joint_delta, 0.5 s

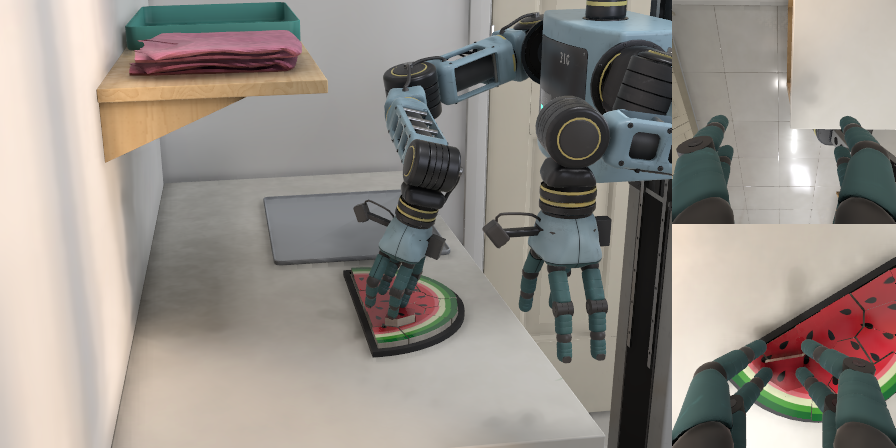R joints 78 -13 -98 74 -115 90 31, 415 126 53, 26 -14 -96, -51 -86 -1, 35, tips 19 -26 131, 19 26 131, -19 21 135, -19 -21 135. L joints 107 116 -99 124 -93 99 -82, 282 480 162, 0 0 -100, 0 -100 0, 112, tips 19 66 131, 19 -66 131, -19 -66 131, -19 66 131. Torso joints 632. Base. Camera 637 1388 602, -11 -94 -32, -99 12 -2

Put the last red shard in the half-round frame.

R495513503510500488500501t500500500i500500500m500486496r500514496 B500500500
